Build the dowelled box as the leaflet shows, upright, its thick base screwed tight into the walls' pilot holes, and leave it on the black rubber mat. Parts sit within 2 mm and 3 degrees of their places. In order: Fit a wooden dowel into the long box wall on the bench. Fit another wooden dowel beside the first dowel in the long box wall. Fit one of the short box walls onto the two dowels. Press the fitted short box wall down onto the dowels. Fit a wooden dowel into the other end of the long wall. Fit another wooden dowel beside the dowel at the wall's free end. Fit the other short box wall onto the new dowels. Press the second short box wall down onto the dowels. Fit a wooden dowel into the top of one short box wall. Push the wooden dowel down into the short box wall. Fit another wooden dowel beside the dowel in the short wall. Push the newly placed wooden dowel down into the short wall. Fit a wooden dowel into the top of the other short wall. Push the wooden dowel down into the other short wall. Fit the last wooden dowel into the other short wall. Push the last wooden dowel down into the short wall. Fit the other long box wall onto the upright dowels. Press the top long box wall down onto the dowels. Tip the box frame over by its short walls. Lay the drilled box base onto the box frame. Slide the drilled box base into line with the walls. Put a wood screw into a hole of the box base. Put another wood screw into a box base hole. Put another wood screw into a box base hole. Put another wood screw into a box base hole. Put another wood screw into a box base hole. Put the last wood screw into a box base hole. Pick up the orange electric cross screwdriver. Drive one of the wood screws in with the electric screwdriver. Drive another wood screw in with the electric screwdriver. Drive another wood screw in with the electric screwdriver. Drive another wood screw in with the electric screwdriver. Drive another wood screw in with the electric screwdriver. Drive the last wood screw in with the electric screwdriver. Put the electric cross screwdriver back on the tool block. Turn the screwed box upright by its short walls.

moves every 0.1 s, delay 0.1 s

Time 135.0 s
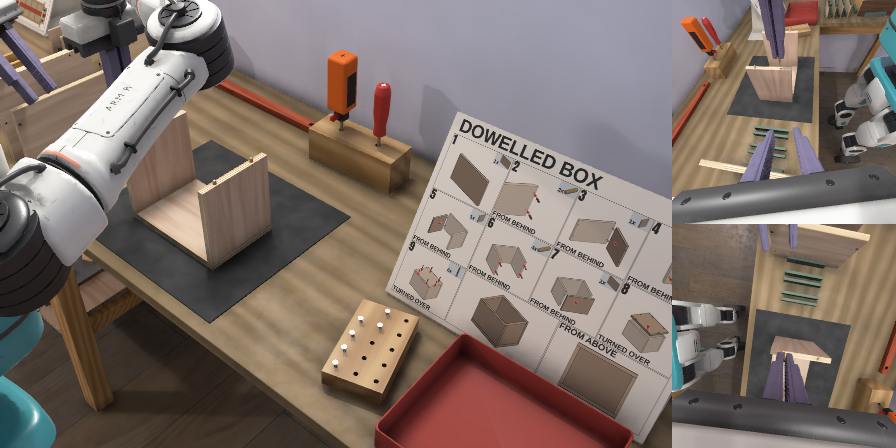C540 R418650498501600500563499577004e460589436 L375656521558577473457500410034e278618494

hold
hold
hold
R501509500500500501500
R501517499
R502519499
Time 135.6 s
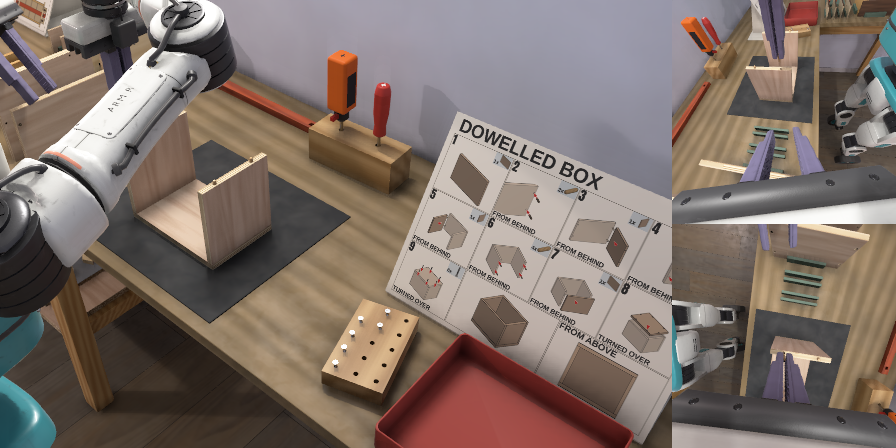C540 R418650498501600500563499577004e461590436 L375656521558577473457500410034e278618494

R501514500
R500508500
hold
hold
R500507500
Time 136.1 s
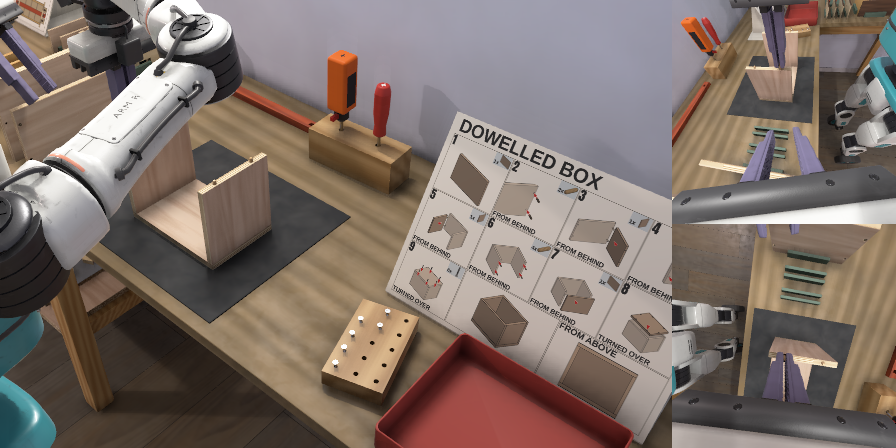C540 R419657497500600500563500577004e463593436 L375656521558577473457500410034e278618494

R500511500
R500510500
hold
hold
R500507500499500500514
hold
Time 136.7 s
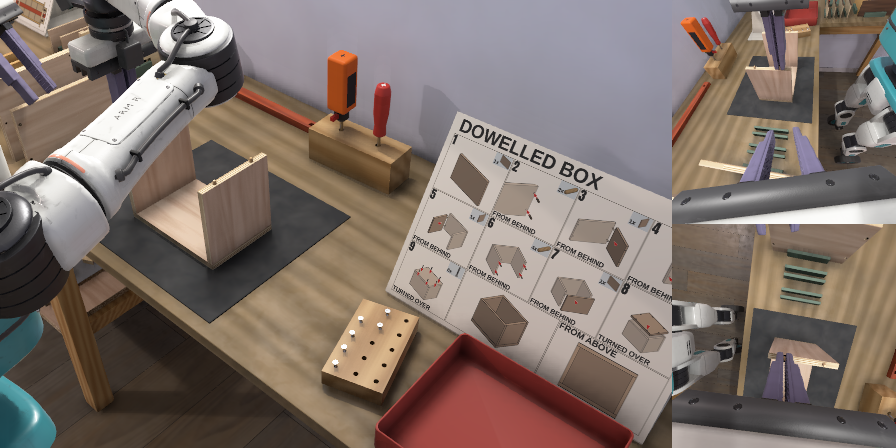C540 R419658497500600501563499577004e463594436 L375656521558577473457500410034e278618494

hold
hold
hold
hold
hold
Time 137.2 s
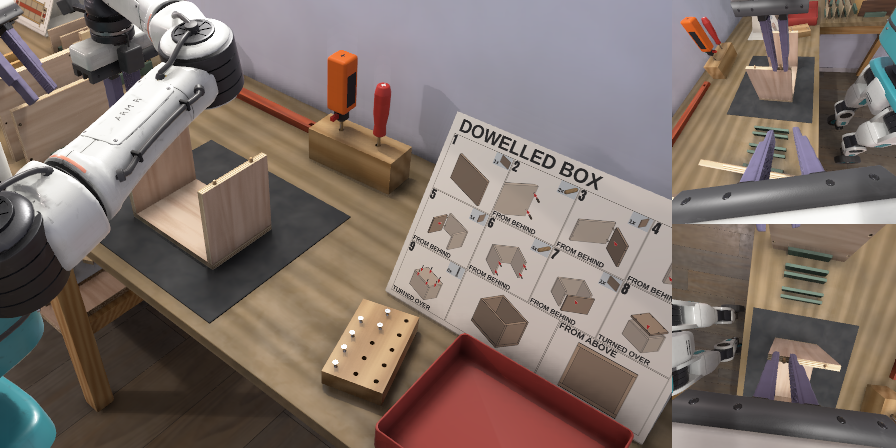C540 R419660497500600500563500577018e463595436 L376656521558577472457500410034e278618494

hold
hold
R501490500
R502482501
R505488506
R507500509
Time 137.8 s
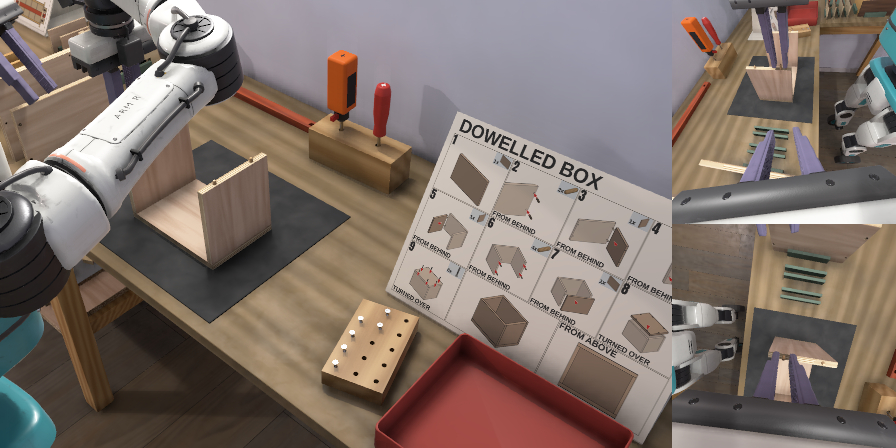C540 R419657497500600500563500577018e463593436 L376656521558577473457500410034e278618494

R505509507
R502513502e500503501
R501517500
R500521501
R500519500
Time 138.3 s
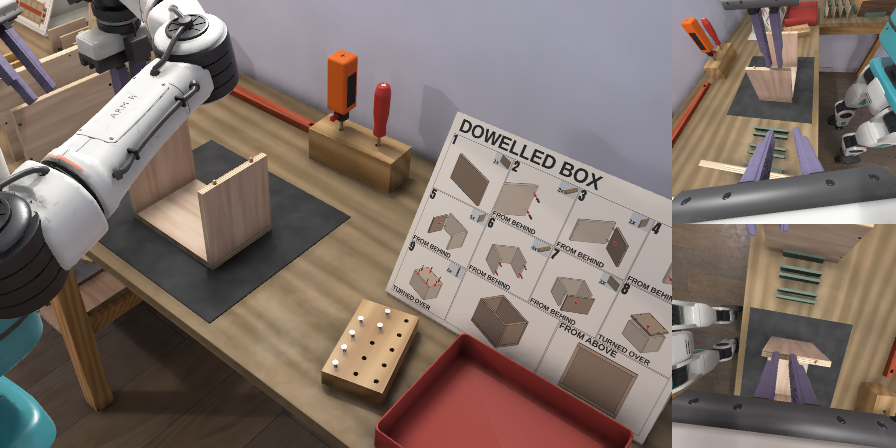C540 R421658500500600500563500577018e462594437 L375656520558577473457500410034e278618494

R501516500
hold
hold
R501502500 L501500506500495501500
R502490498 L501500510500489503500
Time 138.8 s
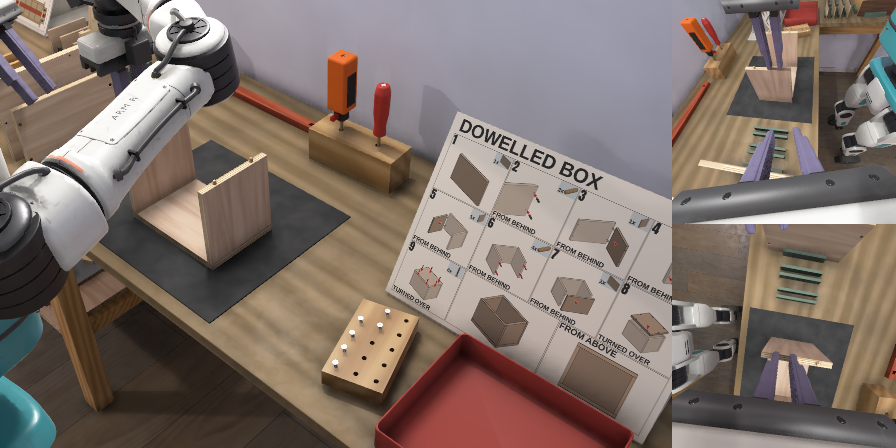C540 R421659500499600500563501577018e462595437 L375656520558577473457500410034e278618494

R510482486502504501500 L501500512500485504500
R519480472504508502500e538487474 L501499511500483504500
R525487463504510502500e544490466 L502499511500482504500
R527493460503510502500e543495462 L501500512500482504500
R527495459503510502500e541498458 L500500512499482504500
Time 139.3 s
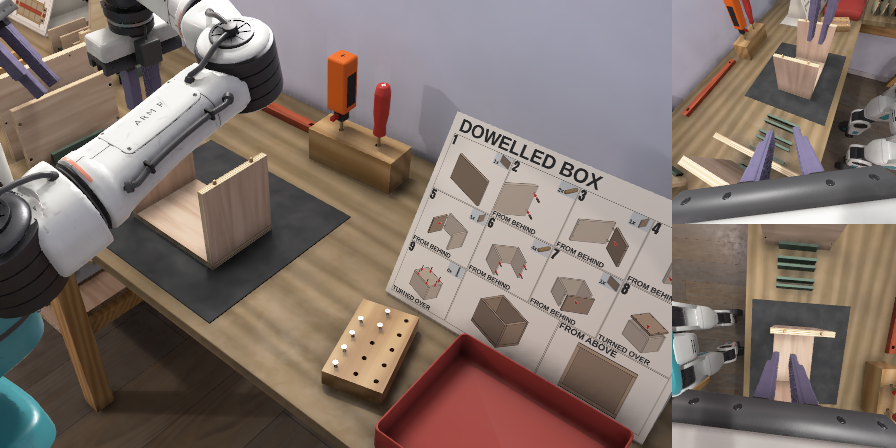C540 R428652490498600504570499571018e475590427 L376656526558581489484498401034e276616493

R527495458502510503500e537499456 L501500512499482505500
R528494457502510503500 L501501513500482505500
R528494458502511502500 L501501513500482504500
R528494459502512502500 L500501514499481504500
R528494459502512503500 L500502514499481504500
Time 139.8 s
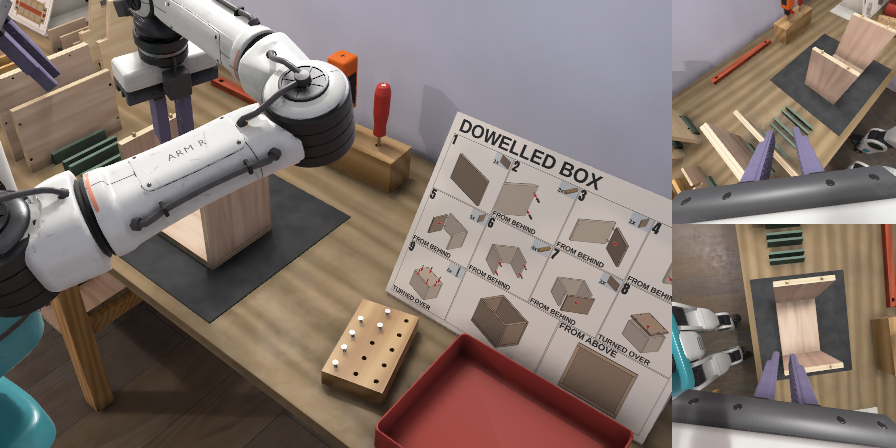C540 R443649467495599512583498556018e495590402 L376656533552585507518497402034e277615494

R528494459502512503500 L500502514499482504500e509497507
R527494460502511503500 L500503514499482505500
R523495466502509502500e507504450 L499503514499482504500
R518497474501507502500 L499505513499482504500
R510498485 L498505512499481504500
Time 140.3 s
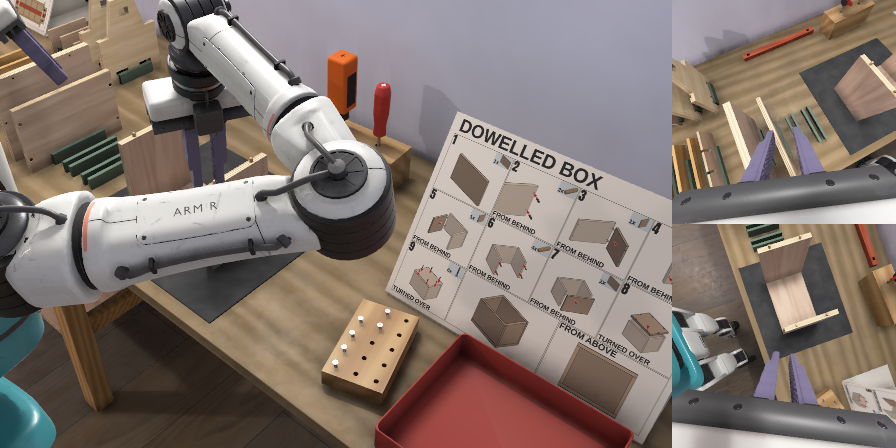C540 R458646447493598519593499537018e503594373 L376657541540589521551497414034e282615498

R503500495499501500500 L498506510498482504500
R500500500 L498507509498485503500
L498506507499488502500
R500500500 L499503503500493502500
hold
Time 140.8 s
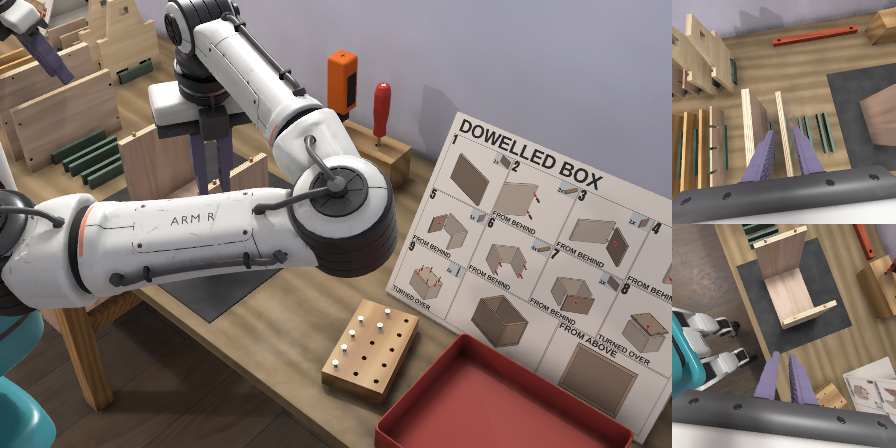C540 R460645443493598519594500534018e503595367 L375660546526592529576499435034e289616502

L500500500500500500500
hold
hold
hold
hold
R500500500500500500540 L500509499
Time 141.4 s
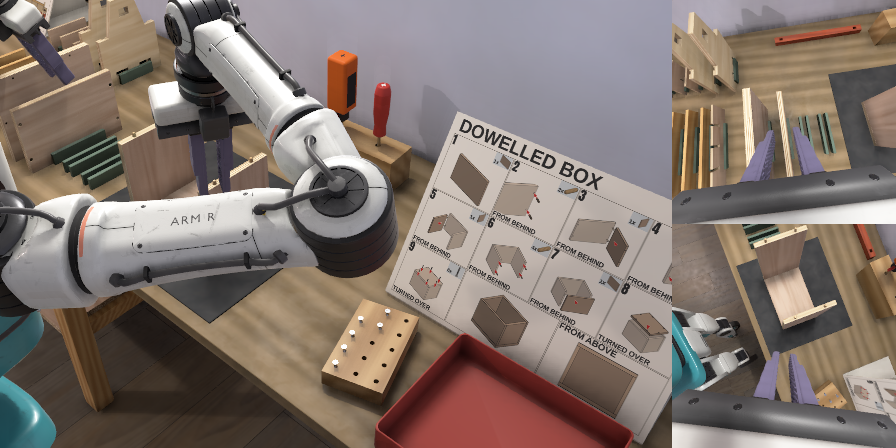C540 R460645443493598518594500534018e503595368 L375660546525592529576500435034e289616502

R500500500500500500540 L499519499501500500500
R500500500500500500540 L499526499
R500500500500500500540 L500527500
R500500500500500500540 L500523500
R500500500500500500540 L500517500
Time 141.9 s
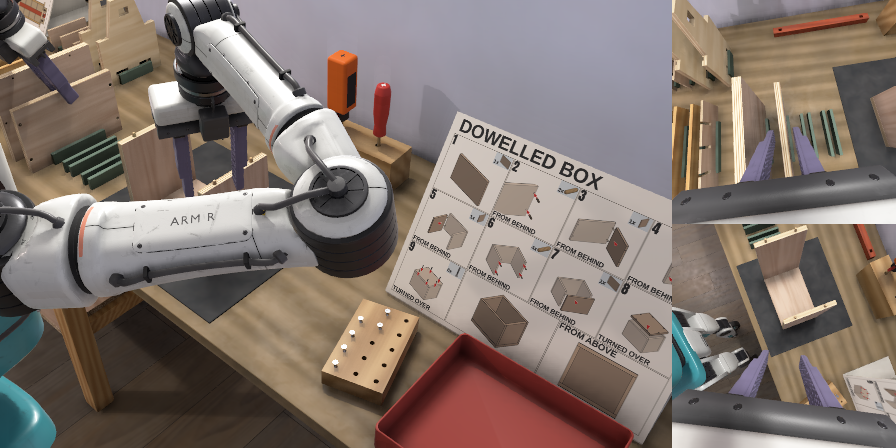C540 R460645443493598518594500534058e503595368 L375672546525592530576500435034e288619501

R500500500500500500540 L499509500
L500503500
hold
L500500500
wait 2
L500500500500501500466
hold
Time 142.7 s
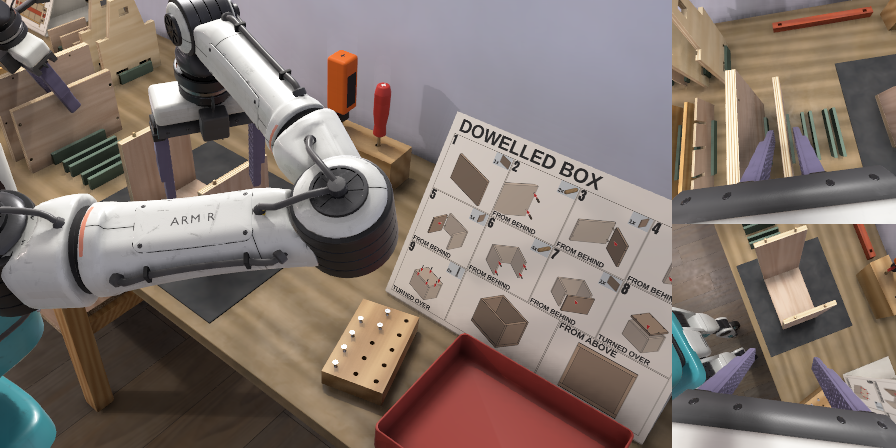C540 R460645443493598518594500534104e503595368 L375675546525592530576500435034e288620500

L500500500500500500500
hold
hold
hold
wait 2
L500488500
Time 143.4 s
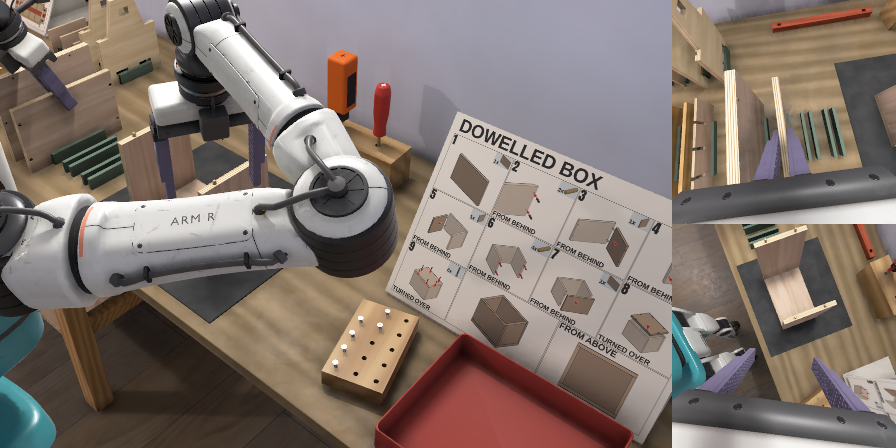C540 R460645443493598518594500534104e503595368 L375675546525592530576500435012e287620500

L500477500501500500500
L502472500505503500500
L504475499509506500500
L507480497513509500500
L511484495515510500500
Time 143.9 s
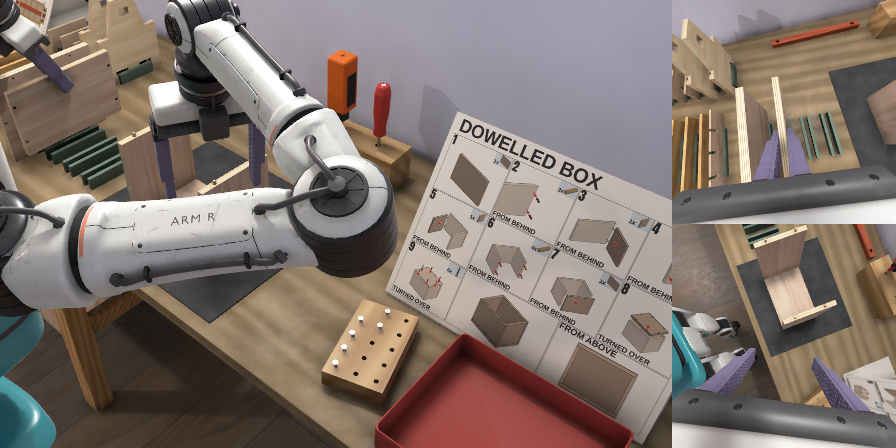C540 R460645443493598518594500534104e503595368 L376664546527589537572507430012e287618500

L515487491515510501500
L518487489515510501500
L521487487515510500500
L523488485514511500500
L524490484514511500500e511501505
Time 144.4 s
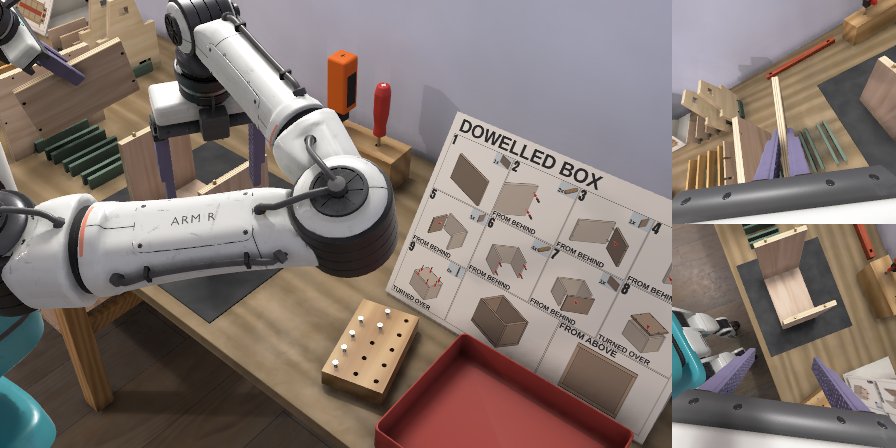C540 R460645443493598518594500534104e503595368 L385657540535576555557529423012e287618500

L525491483515510500500
L527491481515510500500
L527492480515511501500
L527494479515511501500
L527494478515510501500
